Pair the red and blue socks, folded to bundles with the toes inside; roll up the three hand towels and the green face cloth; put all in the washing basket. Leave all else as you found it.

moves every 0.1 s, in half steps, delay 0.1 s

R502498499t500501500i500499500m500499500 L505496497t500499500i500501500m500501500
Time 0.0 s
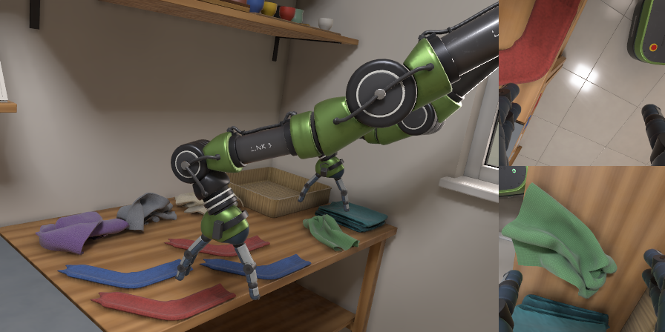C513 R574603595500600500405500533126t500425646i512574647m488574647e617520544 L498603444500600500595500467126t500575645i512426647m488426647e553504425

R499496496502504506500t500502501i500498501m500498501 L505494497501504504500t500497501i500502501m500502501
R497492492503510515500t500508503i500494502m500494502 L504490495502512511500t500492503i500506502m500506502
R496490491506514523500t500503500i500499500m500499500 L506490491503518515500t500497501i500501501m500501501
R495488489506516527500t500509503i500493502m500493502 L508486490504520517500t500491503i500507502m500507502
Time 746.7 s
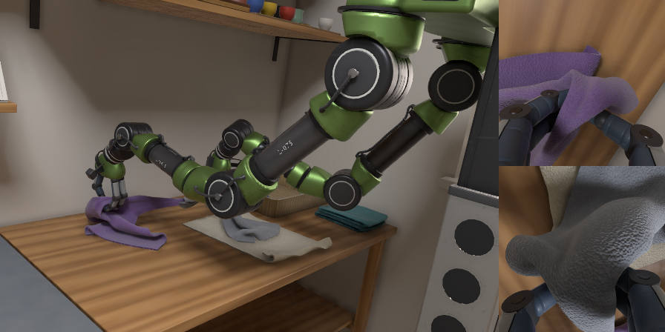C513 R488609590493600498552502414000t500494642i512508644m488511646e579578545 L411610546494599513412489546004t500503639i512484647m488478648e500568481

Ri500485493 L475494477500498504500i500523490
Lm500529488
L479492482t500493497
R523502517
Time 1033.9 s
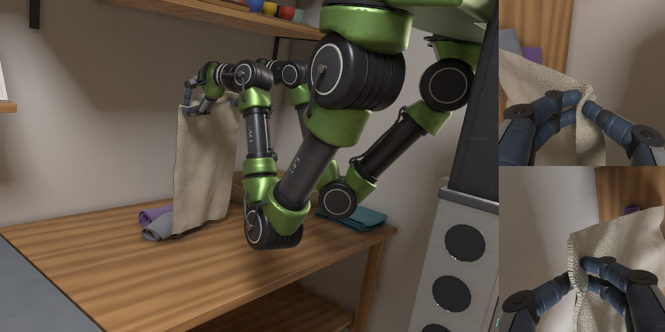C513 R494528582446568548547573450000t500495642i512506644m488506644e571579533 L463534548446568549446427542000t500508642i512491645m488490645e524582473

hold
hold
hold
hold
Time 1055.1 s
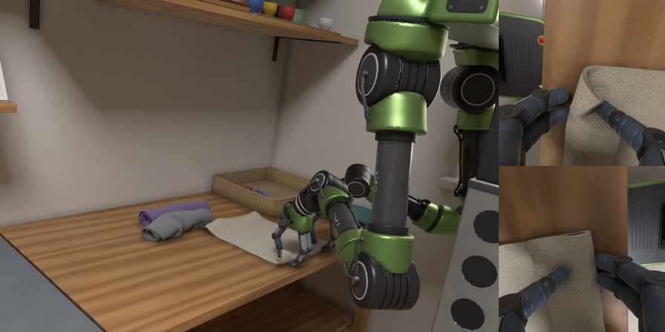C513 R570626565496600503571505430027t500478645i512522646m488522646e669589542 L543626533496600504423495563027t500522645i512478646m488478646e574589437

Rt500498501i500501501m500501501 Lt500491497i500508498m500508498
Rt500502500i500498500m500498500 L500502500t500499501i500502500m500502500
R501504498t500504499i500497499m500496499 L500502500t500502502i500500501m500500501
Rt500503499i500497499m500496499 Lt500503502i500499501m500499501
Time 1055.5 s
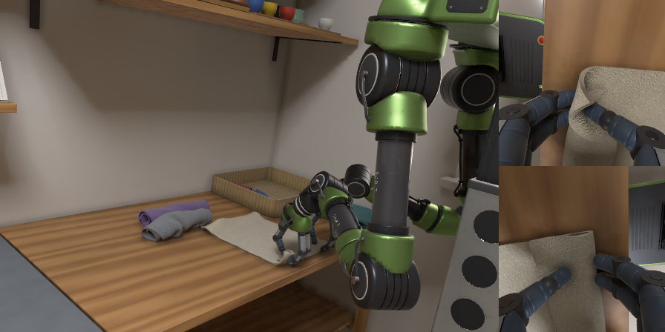C513 R570626565496600504571505430023t500480645i512520646m488521646e669589542 L543626533496600504423495563007t500511641i512487644m488487644e574589437

Rt500502500m500498500 L500504500t500504502i500498501m500499501
Rt500500501 Lt500504502m500499501
R503504499t500499501i500501501m500501501 Lm500498501
Rm500501500 Lt500504502i500499501
Rt500503499i500498500m500498499 Lt500505502i500499501
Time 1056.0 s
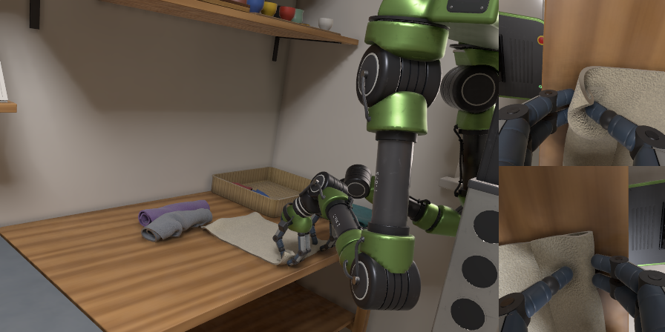C513 R570626565496600504571505430019t500482645i512518646m488518646e669589542 L543626533496600504423495563010t500512643i512485645m488486646e574589437

R500506500t500504499i500496499m500497499 Li500498501m500498501
Rt500508497i500493498m500494498 L499504502t500505502
Rt500513495i500490496m500490496
Rt500520491i500484494m500485494 Lt500503502i500502500m500502500
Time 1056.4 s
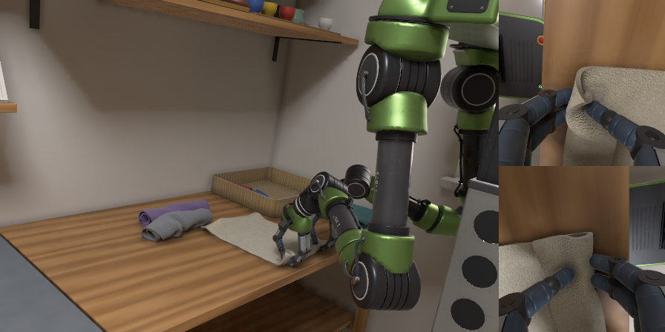C513 R570626565496600504571505430013t500485643i512515645m488515645e669589542 L543626533496600504423495563012t500513643i512484646m488484647e574589437

Rt500518492i500486495m500486495 Lt500498500i500506498m500506498
Rt500513494 Lt500493497i500510496m500511496
R501504503t500511496i500491497m500490497 Lt500492497i500510496m500510496
Rt500509497i500492498 Lt500494498i500506498m500506498
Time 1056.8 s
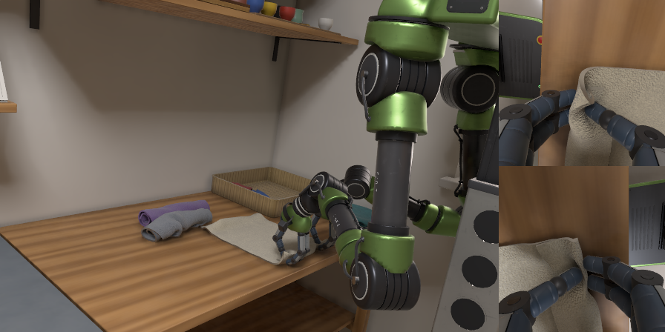C513 R570627565496600503571505430001t500492641i512509643m488511644e669589542 L543627533496600504423494563004t500511642i512489645m488490645e574589437

Rt500508498i500494498m500492498 Lt500496499i500504499m500503499
R500504500t500506498i500495498m500493498 L500504500
R500506500t500504499i500496499m500494499 L500506500t500497500i500503500m500502500
Rt500507497i500493498m500492497 Lt500493498i500507498m500506498
Rm500491497 Lt500489495i500510496m500509496
R500504500t500514493i500487495m500486494 L500504500t500483491i500515493m500515493
Rt500517492i500485494m500484494 Lt500482491i500516493
R499504502t500517491m500484493 Lt500482491i500516493m500515494
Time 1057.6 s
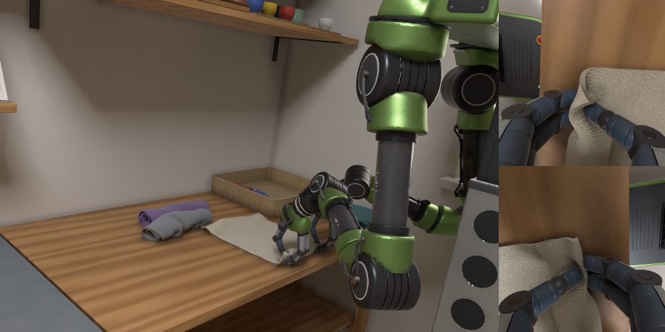C513 R570627565496600503571505430001t500492642i512509644m488511645e669589542 L543627533496600504423494563002t500510642i512490645m488491644e574589437

L500504500
Rt500517491i500485493m500483493 L500506500m500515493
hold
hold
L500504500
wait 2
R498496503498502499500 L497496501498500499500
R497488505 L496486502497500498500
R494480506497500498500 L494478506496500495500
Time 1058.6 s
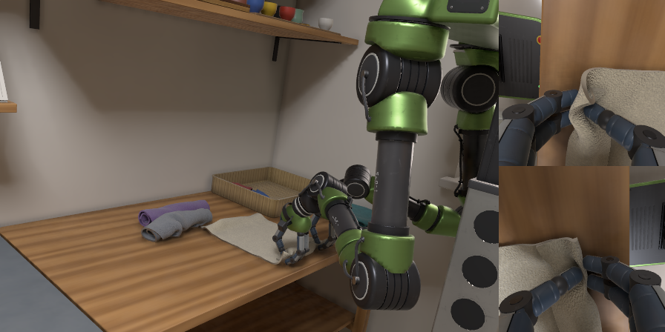C513 R570626565496600503571505429000t500492642i512509644m488511645e668589542 L543626533496600504423495563002t500510642i512490645m488491644e574589437

R491476506496500495500 L492474509494498494500t500481490
R489474510493500493500 L488474511491498492500
R485476512490502489500 L484476514489500488500
R480478516488500485500 L482480517488500485500
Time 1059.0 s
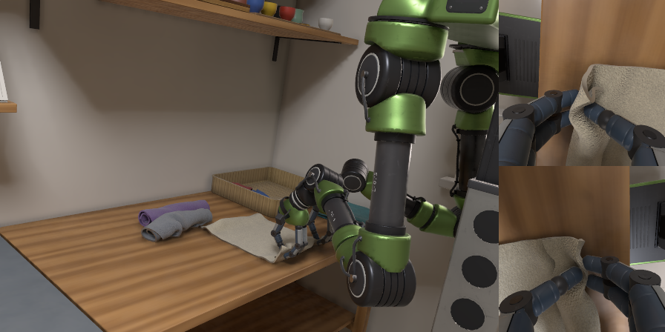C513 R569623567499600501570501429000t500492642i512509644m488510645e664590541 L541623535500600500422499563002t500510642i512491645m488491644e574590443

R479480518486500484500 L478482519488500485500
R478486519486500484500 L477486521486500484500
R477490521486500484500 L474490522485500486500
R476496523488500485500 L476496523485500486500
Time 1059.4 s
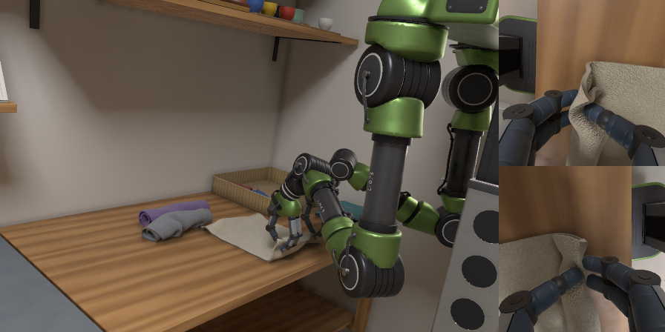C513 R566620569506600494570491429000t500492642i512509644m488510645e652592542 L539620537507600494423509563002t500510642i512491645m488491645e572592454

R476500523488500485500 L477500521487500487500m500516493
R477506521488500485500 L478506519488500485500
R478510519486500484500 L479510518488500485500
R479514518485500486500 L479514518486500484500
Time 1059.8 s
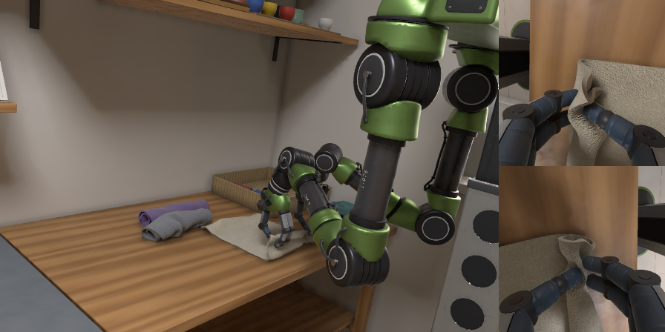C513 R562620573517597485568478431000t500492642i512509644m488511645e641593545 L534619542517597484424523561002t500509642i512490645m488490645e568593465

R480514516487500487500 L482514517487500487500
R486510510t500518491 L486510510491500492500
R495506504496500495500 L494504506496500495500
Lt500482491
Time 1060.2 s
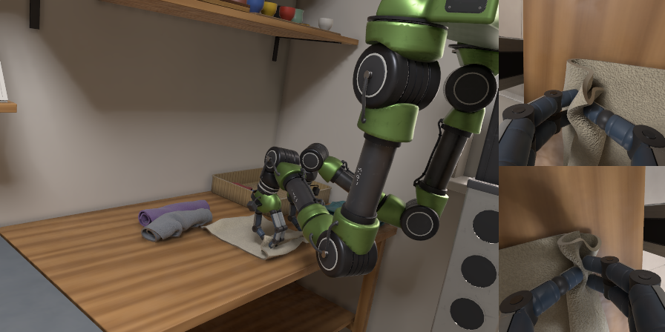C513 R558622576524594477566467433000t500493642i512509644m488511646e633592548 L531622544525594477427534559002t500509642i512490645m488490645e564592473

Rm500482492
hold
L501500498
Ri500484493
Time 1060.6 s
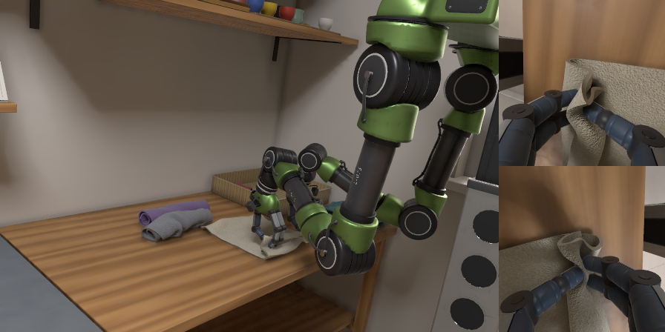C513 R558622576525594477566466433000t500493642i512509645m488511646e632592549 L530622545526594477427535559002t500509642i512490645m488490645e564592474

hold
L501500498
Rt500518490
hold
L501500498
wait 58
R499496502 L492494505
R495494504 L485490509502500501500
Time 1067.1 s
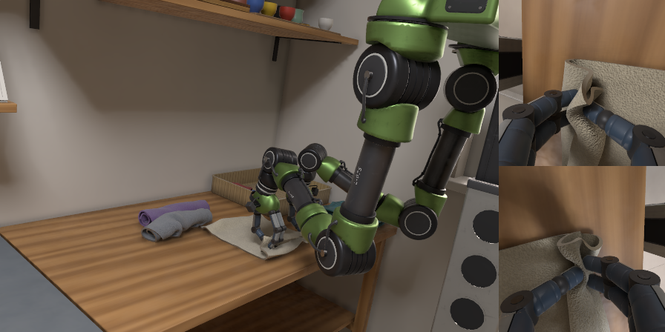C513 R558622576525594477566466433000t500493642i512509645m488511646e632592549 L530622544526594477427535559002t500509642i512490645m488490645e564592473

R493496507 L480496513
R493500507 L482504514
L488506511
hold
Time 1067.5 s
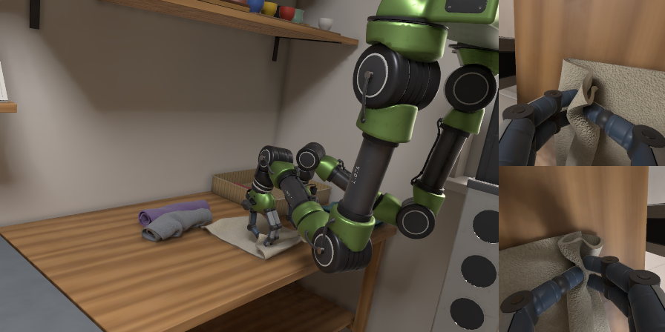C513 R557622578525594477566466433000t500493642i512509645m488511646e631592549 L527622547525594477427534559002t500509642i512490645m488490645e563591476

hold
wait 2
R497500501502498501500 L500500500502500501500
R496500502503498502500t500512494i500489495m500486494 L499500502t500487494i500511495m500512495
R496500502t500501500i500499499m500497498 L496500502502500504500t500499500i500501499m500502499
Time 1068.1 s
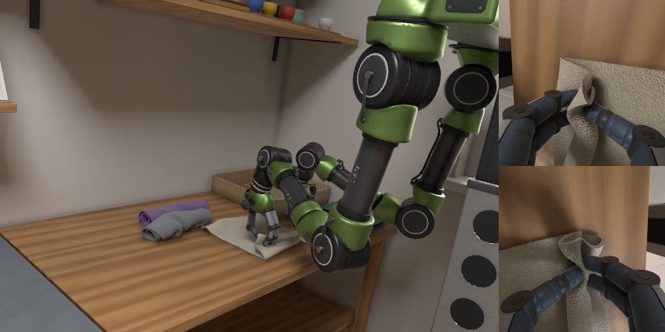C513 R557622578525594477566466433000t500493642i512509645m488511646e631592549 L527622548525594478427534559002t500509642i512490645m488490645e562591476

R496498502503500502500t500491503i500507501m500505500 L496500502502500504500t500509503i500493501m500493501
R496498502503500502500t500487504i500510502m500508501 L496498502504500505500t500512503i500490501m500490501
R496498502504500505500t500488503 L498498503t500511503i500492501
R496500502504500505500t500491501i500507501m500507501 L498498503504500505500t500508502i500493501m500493501
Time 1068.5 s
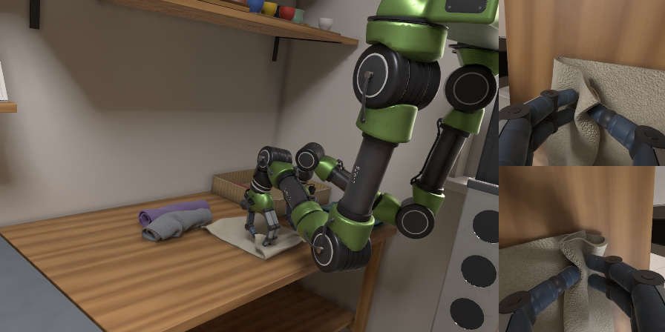C513 R556622578524595479567468433007t500489644i512513646m488513646e630592549 L526623548524595479426532560009t500513644i512487646m488487646e562591476

R498500503504500505500t500496500m500504500 L497500505t500505500m500495500
R497500505t500496500i500504500m500504500 L496500502502500504500i500496500
R497498505503500502500i500503500m500503500 L495498504502500504500t500503500i500496500m500497500
R495498504505500503500t500496500i500504500m500504500 L495496504504500505500t500503500m500497500
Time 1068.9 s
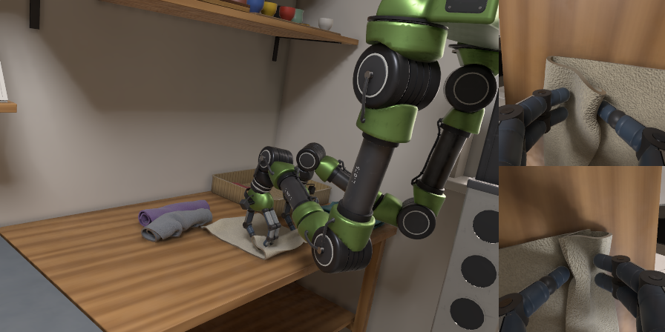C513 R555622579522596481568471432026t500477646i512521647m488521647e631592549 L525623549521596480425529560029t500524645i512478647m488478647e563591476

R496494502504500505500 L495494504504500505500t500502500
R496490502506500506500 L496488502506500506500
R495484504506500509500 L498482503507500507500
R496478502510500511500 L499478502510500511500
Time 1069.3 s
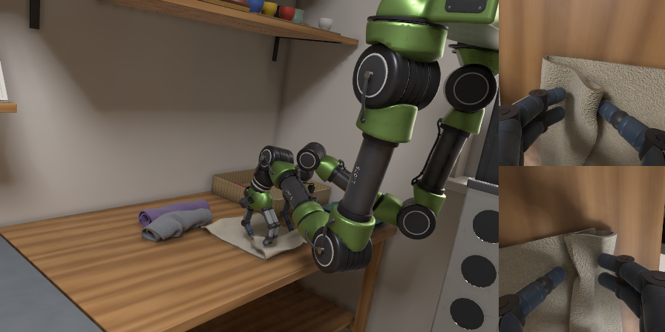C513 R554622580519597484568475432034t500474646i512525647m488525647e631592549 L524622550519597483425525561034t500526645i512475647m488475647e563591476

R499476502510500511500t500499500i500501500m500501500 L501476498510500511500t500501500i500499500m500499500
R505476496510500511500 L507476493510500511500
R511478490510500511500t500499500i500502500m500502500 L513478487510500511500t500502500i500498500m500498500
R514478485511500512500t500499500 L518478483510500511500
